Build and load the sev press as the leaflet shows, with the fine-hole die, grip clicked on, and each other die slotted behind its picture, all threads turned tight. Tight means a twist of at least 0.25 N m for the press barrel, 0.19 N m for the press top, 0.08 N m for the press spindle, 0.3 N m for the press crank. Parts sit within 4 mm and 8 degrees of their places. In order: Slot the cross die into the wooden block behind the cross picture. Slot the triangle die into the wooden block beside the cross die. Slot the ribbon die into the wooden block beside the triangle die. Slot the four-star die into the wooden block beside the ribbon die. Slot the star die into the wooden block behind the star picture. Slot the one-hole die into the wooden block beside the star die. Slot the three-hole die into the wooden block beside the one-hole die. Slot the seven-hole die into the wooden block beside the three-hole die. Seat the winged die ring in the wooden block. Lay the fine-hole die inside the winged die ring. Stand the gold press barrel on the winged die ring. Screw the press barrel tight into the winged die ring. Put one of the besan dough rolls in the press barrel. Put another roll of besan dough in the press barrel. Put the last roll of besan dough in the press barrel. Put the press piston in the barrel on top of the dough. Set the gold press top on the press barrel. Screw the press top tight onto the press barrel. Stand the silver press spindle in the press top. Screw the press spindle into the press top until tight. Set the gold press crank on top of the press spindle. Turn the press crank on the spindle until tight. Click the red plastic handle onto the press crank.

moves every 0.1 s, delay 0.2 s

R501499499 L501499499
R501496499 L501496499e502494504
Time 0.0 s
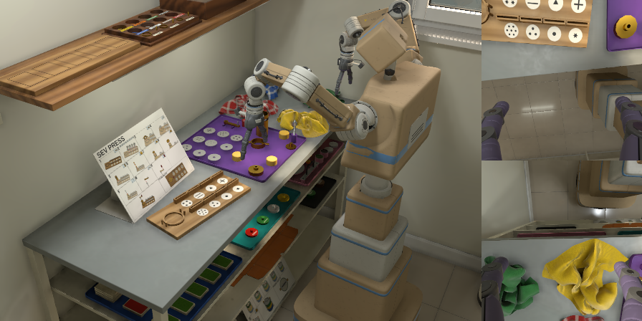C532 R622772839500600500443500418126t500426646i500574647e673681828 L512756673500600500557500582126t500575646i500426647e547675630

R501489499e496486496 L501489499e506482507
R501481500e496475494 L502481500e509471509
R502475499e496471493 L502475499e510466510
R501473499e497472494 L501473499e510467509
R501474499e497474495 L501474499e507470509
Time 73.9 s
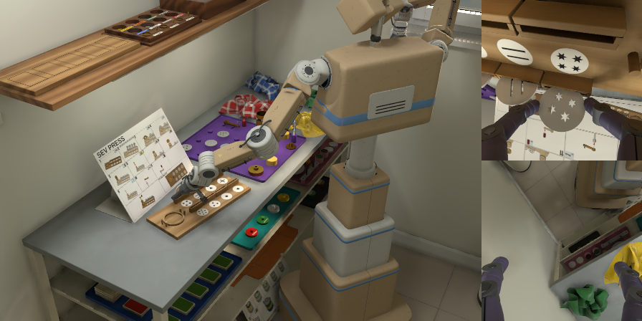C532 R676742834500600500408500461126t500426646i500574647e709646795 L442808679460569560436526428052t500535646i500466647e518732640

Lt500504500i500496500
hold
hold
hold
Li500499500
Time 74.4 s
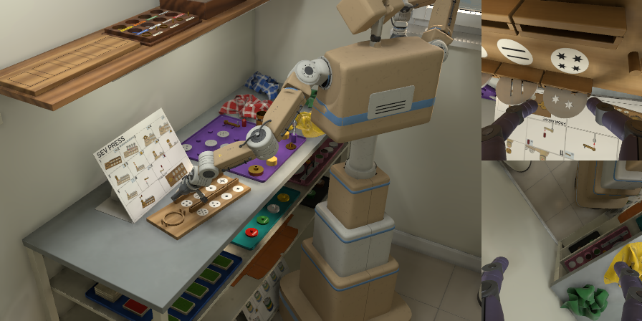C532 R676742834500600500408500461126t500426646i500574647e709646795 L442808679460569560436526428061t500539646i500462647e518732640

hold
hold
L501484500t500501500i500498500
L502469502501499498500
L506466512506491486500i500499500
L509471525512483474500
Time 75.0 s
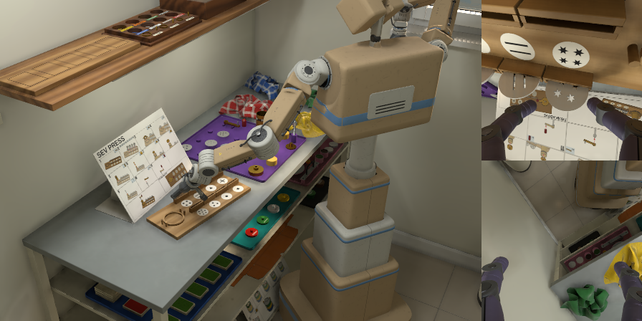C532 R676742834500600500408500461126t500426646i500574647e709646795 L442802679460569560437527427063t500540646i500460647e520729637

L513477541515479469500
L517483555515477466500
L520490560513476466500
L520496561511476467500
L521501562510476466500
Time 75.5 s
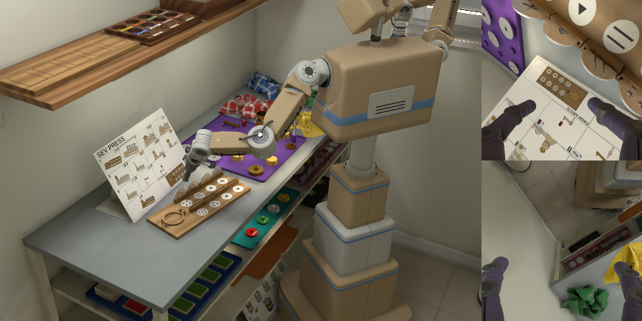C532 R676742834500600500408500461126t500426646i500574647e709646795 L449792702476573564494565424063t500540646i500460647e517734642

L522505561509475466500
L522508559508474467500e490516531
L523511559507473466500
L523512556506473466500
L524514556505472465500e495516537
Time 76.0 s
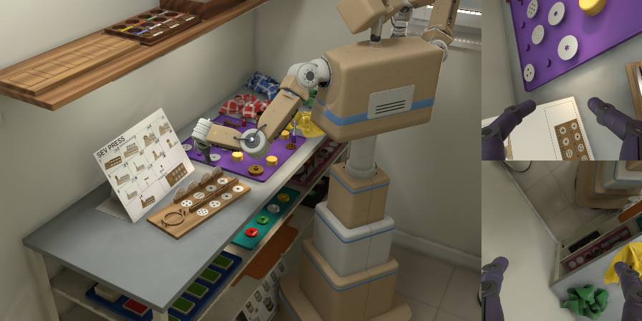C532 R676742834500600500408500461126t500426646i500574647e709646795 L462797738491574567572551453063t500540646i500460647e512744659

L521516547504472465500
L517518537503472467500
L511519522502479475500
L506519508501487485500
L502511500500494494500
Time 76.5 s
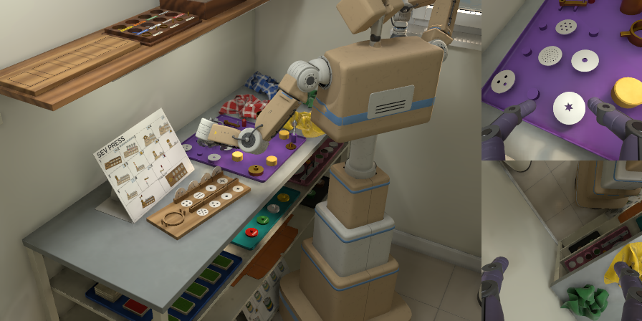C532 R677742834500600500408500461126t500426646i500574647e709646794 L471807759501572569600503495063t500540646i500460647e512752677

hold
L501499499500500500500
hold
hold
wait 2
L500498499
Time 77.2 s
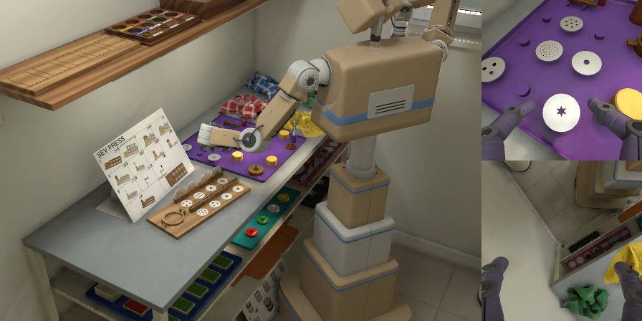C532 R677742834500600500408500461126t500426646i500574647e709646794 L471809758501572569600500498063t500540646i500460647e513752678

hold
L500498499
hold
L501498499
hold
L501501499
L501507499
L501512500
L501515500
L501514500
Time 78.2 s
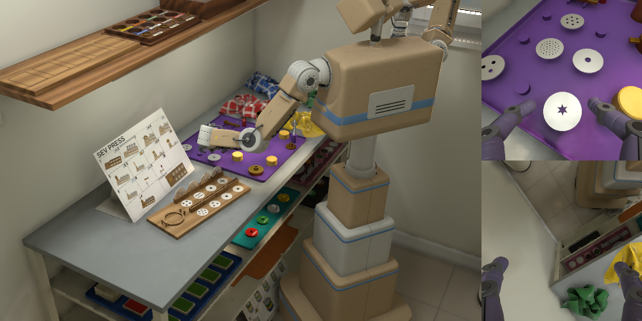C532 R677742834500600500408500461126t500426646i500574647e709646794 L471813758502572569600500498063t500540646i500460647e512752679

L502512499
L501508499
hold
hold
hold
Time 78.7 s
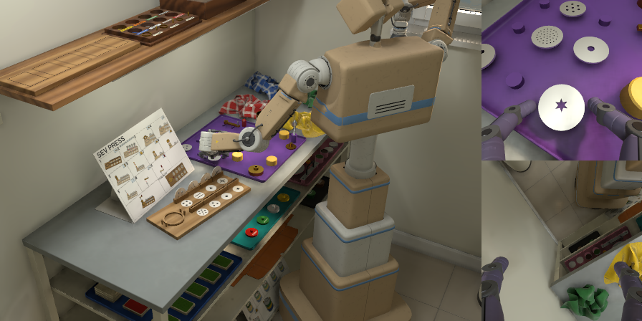C532 R677742834500600500408500461126t500426646i500574647e709646794 L471819759501572569600500498063t500540646i500460647e512753681

Lt500495500i500505500
hold
Lt500495500i500505500
Lt500495500i500505500
Lt500499500i500505500
Lt500497499i500505499
Lt500494499i500510498
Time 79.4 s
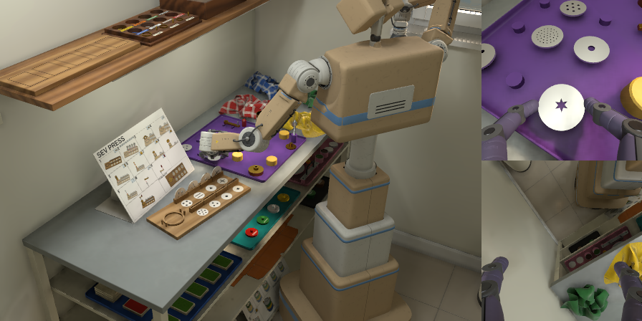C532 R677742834500600500408500461126t500426646i500574647e709646794 L471819758501572569600500498052t500535646i500466647e513753681

Lt500490498i500514497
hold
Lt500489498i500514497
Lt500490498
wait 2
L501485499500501501500
L503471498500503505500
L512465488497512516500
L521464476493521527500
